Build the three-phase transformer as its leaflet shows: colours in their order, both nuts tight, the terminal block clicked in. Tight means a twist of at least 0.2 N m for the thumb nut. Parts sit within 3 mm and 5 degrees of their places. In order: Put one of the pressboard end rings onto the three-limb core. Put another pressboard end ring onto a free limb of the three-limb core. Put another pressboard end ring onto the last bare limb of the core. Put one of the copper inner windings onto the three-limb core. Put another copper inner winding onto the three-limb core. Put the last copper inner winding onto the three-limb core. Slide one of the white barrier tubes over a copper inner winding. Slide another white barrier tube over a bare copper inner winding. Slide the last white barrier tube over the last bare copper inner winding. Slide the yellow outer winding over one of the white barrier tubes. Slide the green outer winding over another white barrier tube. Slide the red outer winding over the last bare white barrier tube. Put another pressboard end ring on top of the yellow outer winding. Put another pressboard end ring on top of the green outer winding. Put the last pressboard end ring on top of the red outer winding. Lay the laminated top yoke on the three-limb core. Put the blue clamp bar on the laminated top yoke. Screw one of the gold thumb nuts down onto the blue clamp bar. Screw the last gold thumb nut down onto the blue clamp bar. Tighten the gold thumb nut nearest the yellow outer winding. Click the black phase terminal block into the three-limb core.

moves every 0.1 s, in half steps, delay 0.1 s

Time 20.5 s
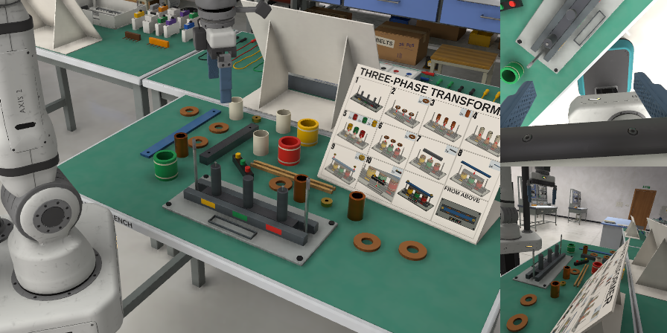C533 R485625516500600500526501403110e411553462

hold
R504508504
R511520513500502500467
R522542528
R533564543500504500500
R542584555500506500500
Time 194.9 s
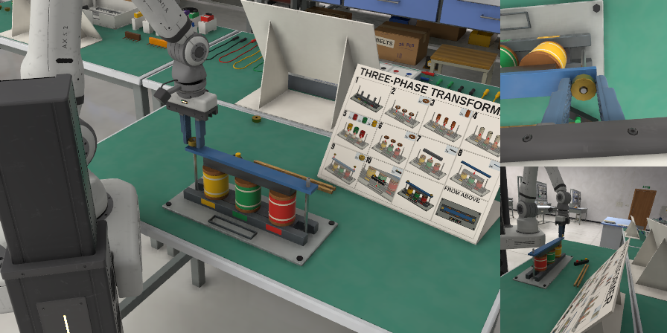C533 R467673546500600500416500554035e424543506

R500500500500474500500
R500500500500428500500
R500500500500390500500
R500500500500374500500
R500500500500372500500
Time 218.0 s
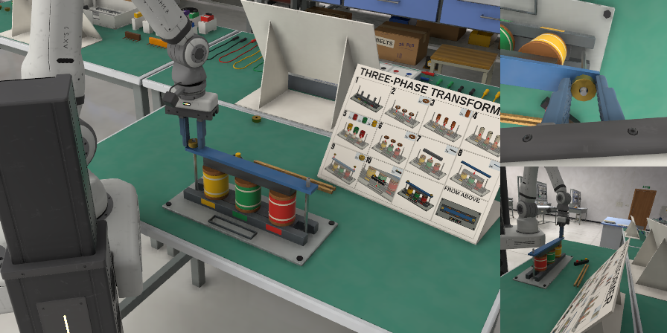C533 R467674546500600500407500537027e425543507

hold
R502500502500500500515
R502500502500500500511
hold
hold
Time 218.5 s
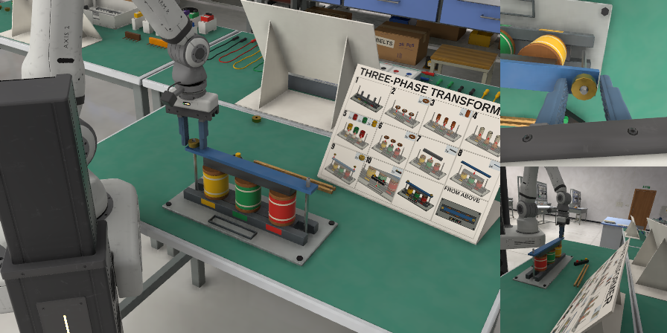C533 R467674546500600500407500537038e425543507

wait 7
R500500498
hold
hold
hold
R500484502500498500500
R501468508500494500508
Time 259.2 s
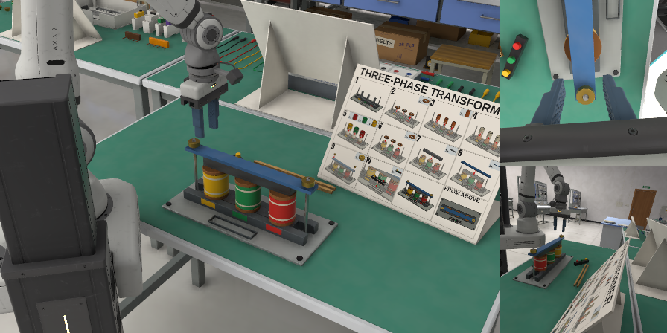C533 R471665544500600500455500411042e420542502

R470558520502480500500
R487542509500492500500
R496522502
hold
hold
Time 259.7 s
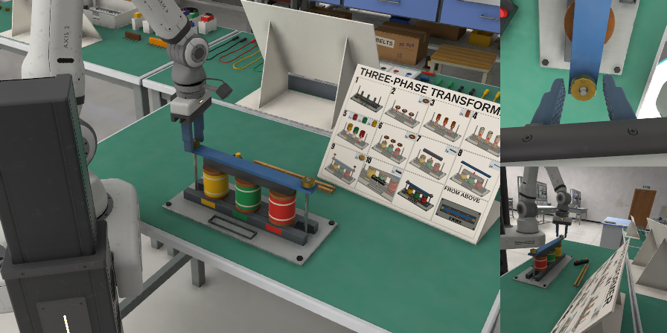C533 R467675546500600500463500407042e425543507

hold
R502500500502500500475
hold
R500498500
hold
hold
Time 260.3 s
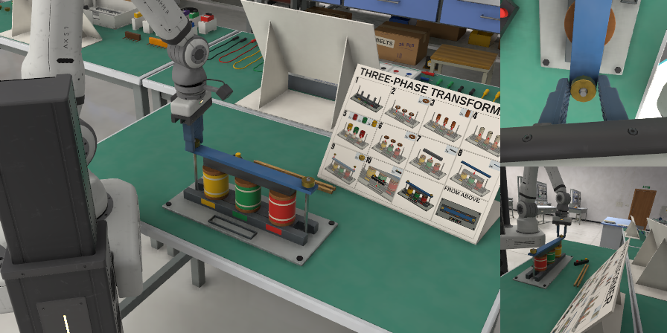C533 R468674546500600501463501407027e425543507

hold
R498498500500510502500
R498498500500530502500
R500500500500546500500
R500500500500552500500
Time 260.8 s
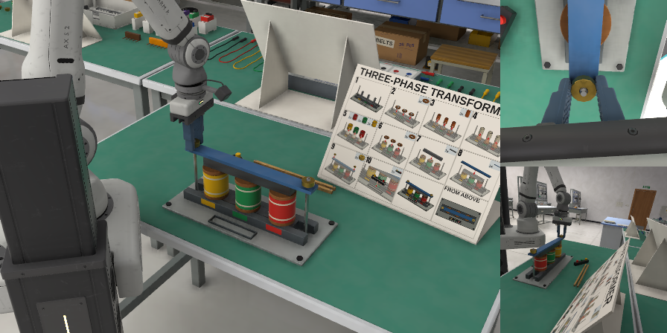C533 R468674546500600501444501417027e425543507

R500498500500552500500
R500498502500554500500
R500498502500546500500
R500498502500532500500
R500498500500518500500
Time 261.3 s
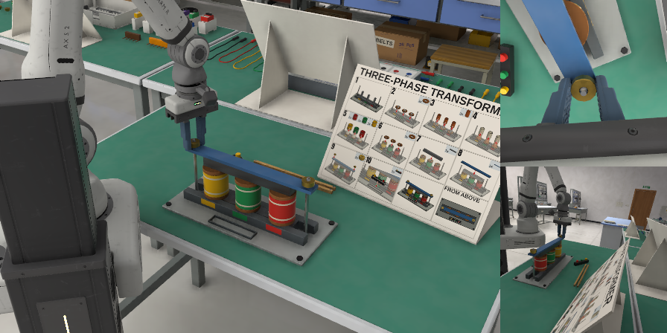C533 R467674546500600500419500441027e425543507

R500500500500510500500
hold
hold
R500500500500502500515
R500500500500500500511
hold
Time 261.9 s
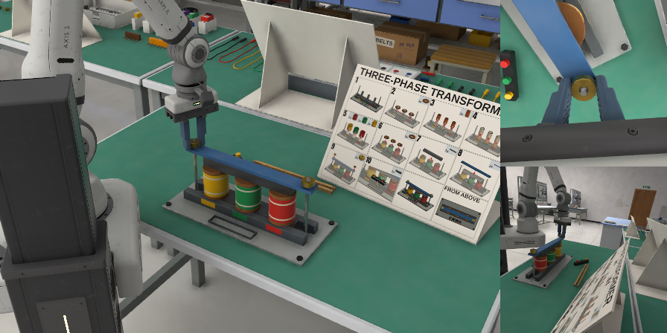C533 R467674546500600500417500444030e425543507

hold
hold
hold
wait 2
R502482500
R504462502500496500500
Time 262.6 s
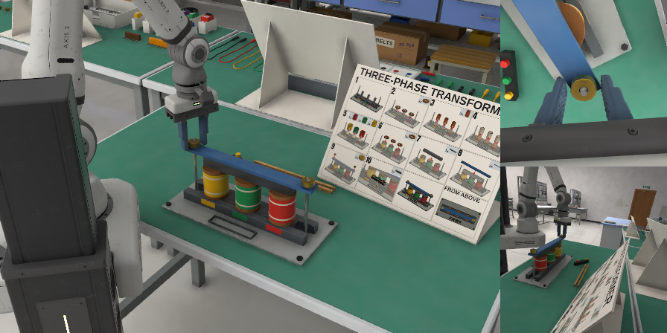C533 R467674546500600500417500444038e425543506

R511438511500486498500
R520430524498470498540
R535446539496450498540
R546478552496432498540
R555512563496420496540
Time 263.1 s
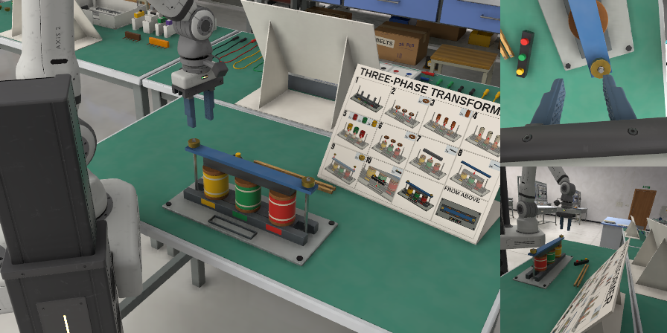C533 R475661555502600499445500416056e422542505

R559536567498414496540
R561556567498412494540
R561572567498412494534
R557592565500418494500
R550606556502428494500
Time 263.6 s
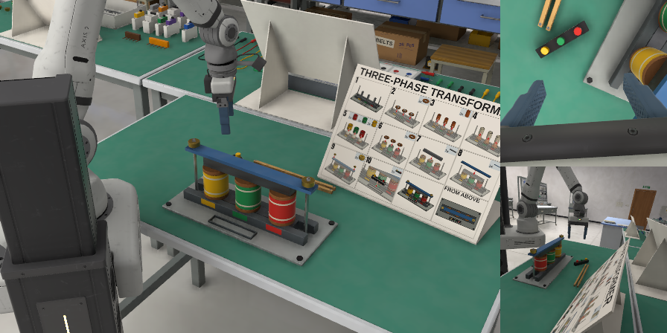C533 R490679572507600501516500401101e440550524

R535608541502448496500
R522598524502468496500
R509574511502484498500
R504548502
R500520500
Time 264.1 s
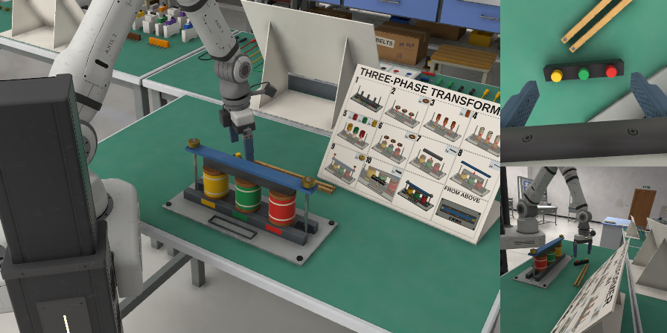C533 R494697576508600504537501407103e453562537

R500506500
hold
hold
R500512500
R500524500
R502532500
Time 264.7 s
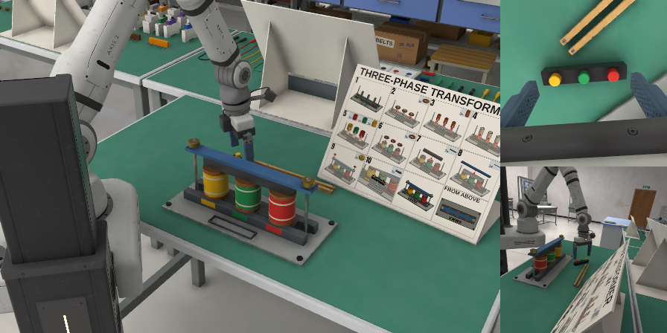C533 R494701576508600504536501407103e455563538

R502528500
R500516500
R500506500
hold
R500500500500500500471
hold
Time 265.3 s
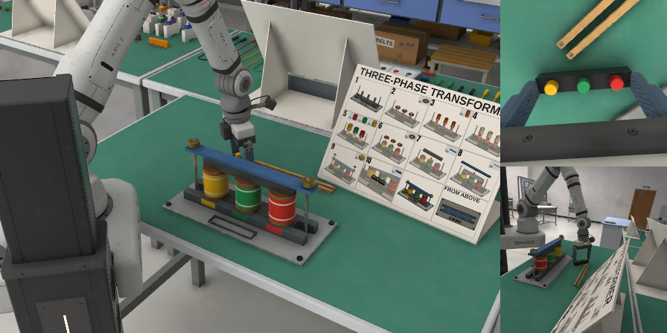C533 R494704576508600504536501407103e457566540

R500498500
hold
hold
R500500500
hold
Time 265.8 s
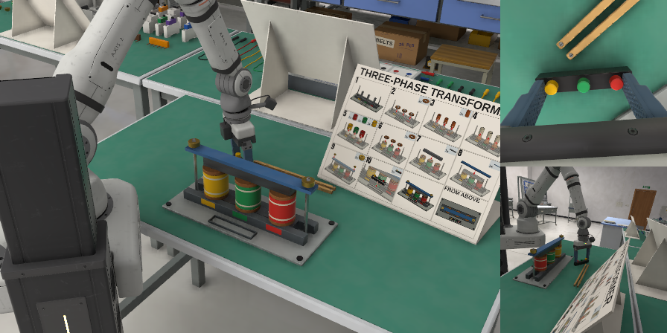C533 R494704576508600504536501407085e457566540

hold
R500484500
R500462496
R499428488500496500500
R498402474500492500500
R498386454500486500500
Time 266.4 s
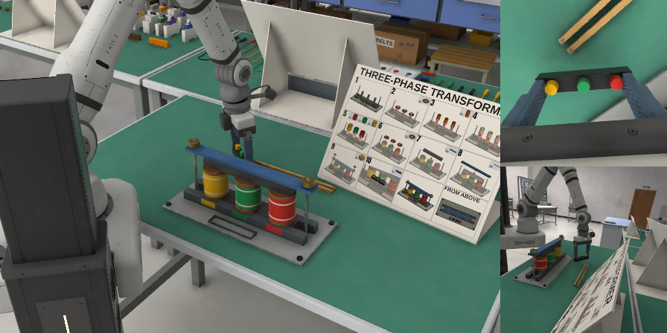C533 R494691574508600504539501408085e451558533

R495386431500482500500
R493396413498476500500
R492408399498472500500
R493422387498470500500
R494434379498468500500
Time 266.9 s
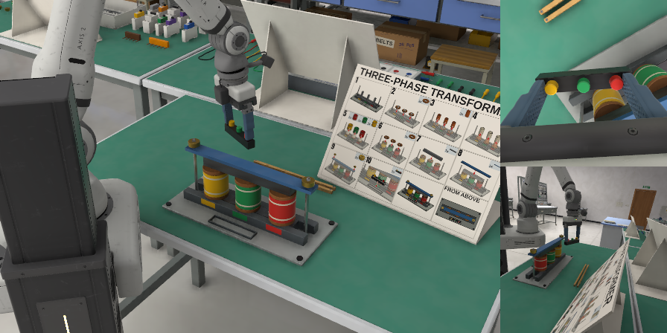C533 R493665549507600507559501420085e433545509

R492448373498464502500
R490462371498464502500
R492488375498466500500
R491518385498468500500
R493560409498474500500
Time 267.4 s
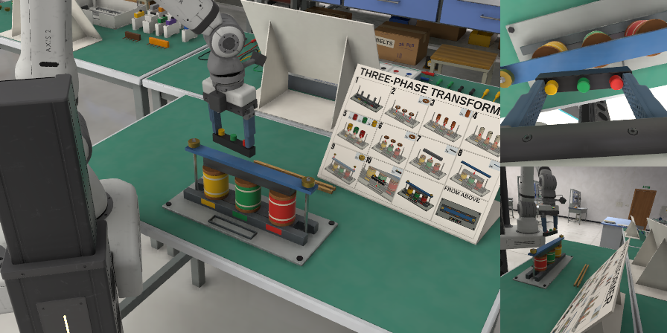C533 R490661519505600508580501441085e420541496

R497596436498482500500
R499622466498490500500
R501630486
R500622496
R500604498
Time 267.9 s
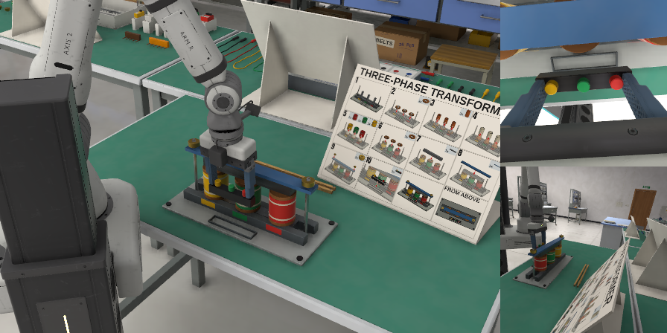C533 R490688513505600508584500446085e445547500

R498574500
R498550500
R500524500
hold
R500500500
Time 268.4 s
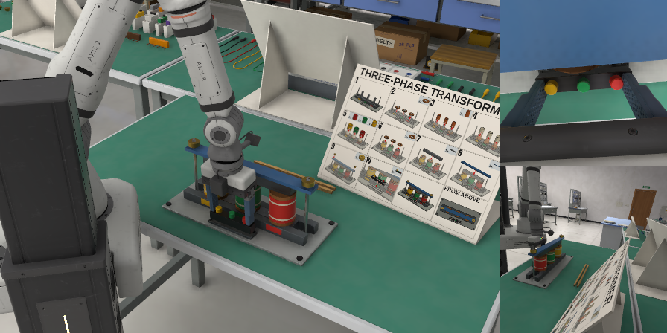C533 R490699512505600508584500445085e457553502

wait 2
R500500500
R500502500
R500506500
R500510500
R500512500
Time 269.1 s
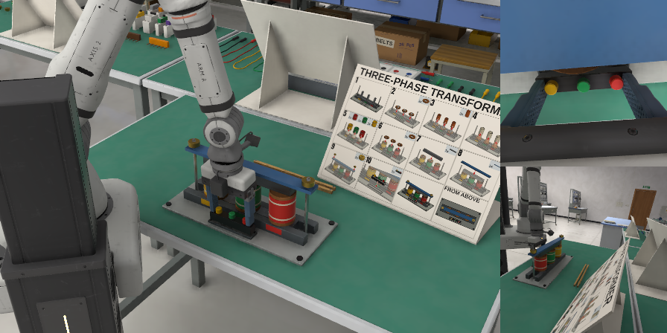C533 R490700512505600508584500446085e459554502

R500512500
R500510500
R500506500
R500506500
R500500500
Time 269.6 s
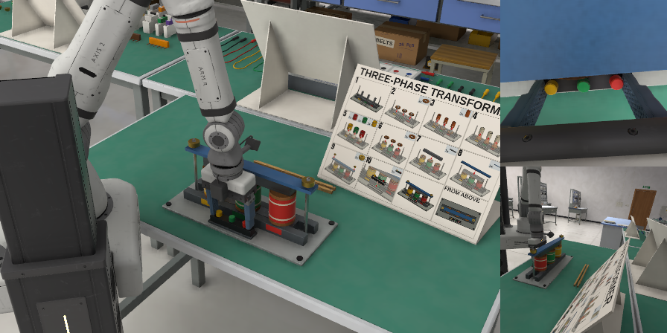C533 R490702513505600508584500445085e461555503

hold
hold
hold
hold
hold
R500498500
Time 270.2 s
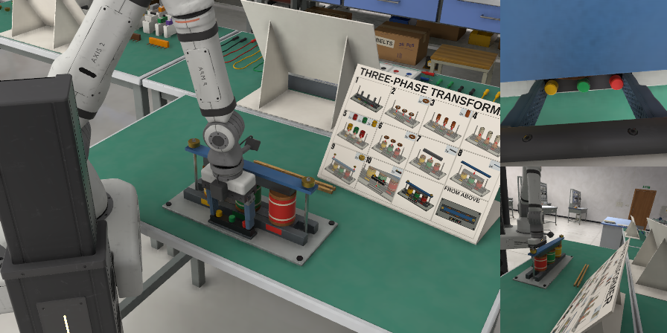C533 R490702513505600508584500445085e460555503

hold
hold
R500498500500500500514
R500498500500500500510
R500500500
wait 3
R498486500
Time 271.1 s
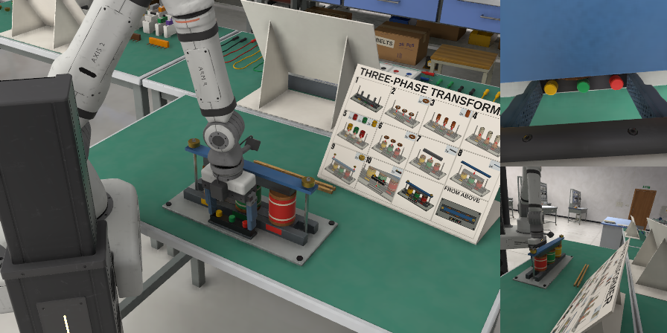C533 R490702513505600508584500445095e461555503

R498468500
R500440498
R500418498
R498396496498500502500
R494384496
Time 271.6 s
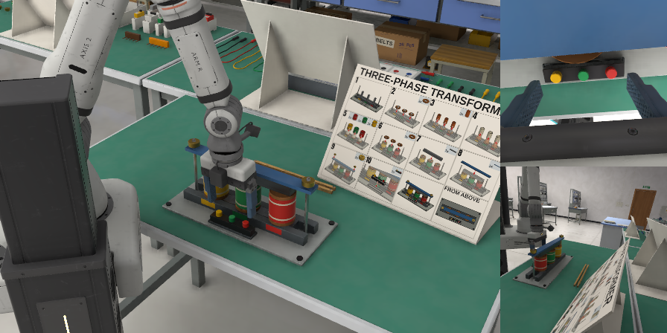C533 R490689512505600508584500445095e443546499

R493380491496500504500
R493384487494500504515
R491400483492500505500
R491418483492500505500
R491446487494500506500
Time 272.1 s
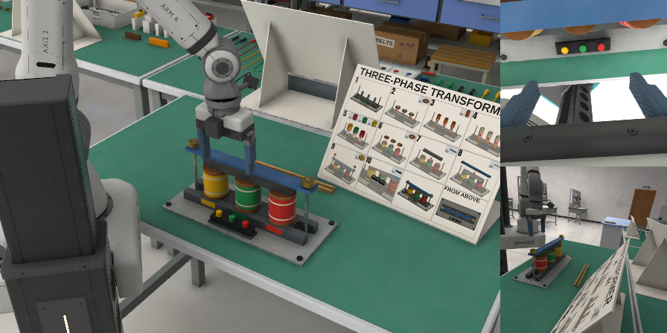C533 R488661509502600503584500445110e417541494

R495470492496500504500
R498490496
hold
R500500500
hold
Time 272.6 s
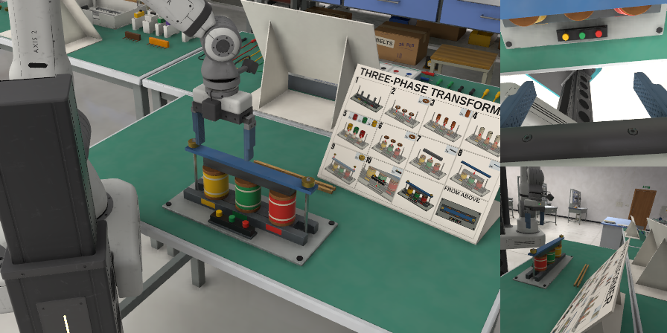C533 R487655508500600501584500445110e414541494

hold
hold
hold
hold
hold
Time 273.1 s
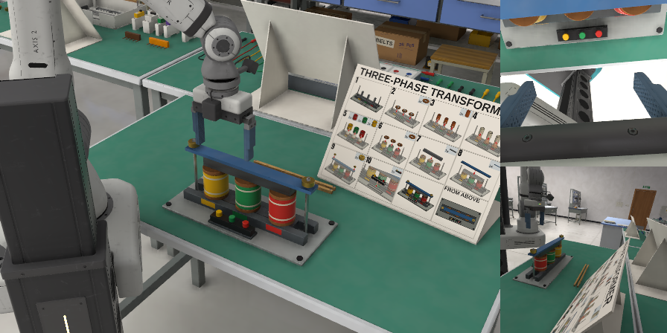C533 R487655508500600501584500446110e414541494

hold
hold
hold
hold
hold
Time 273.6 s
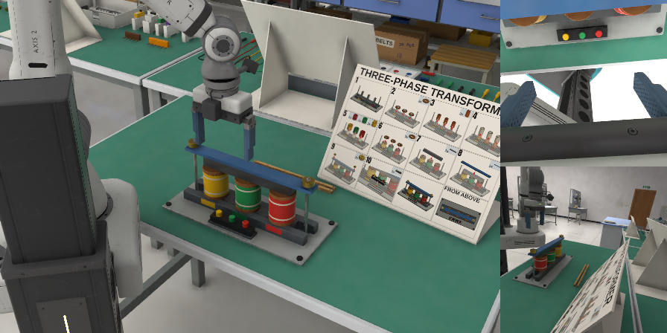C533 R487655508500600501584500446110e414541494

done
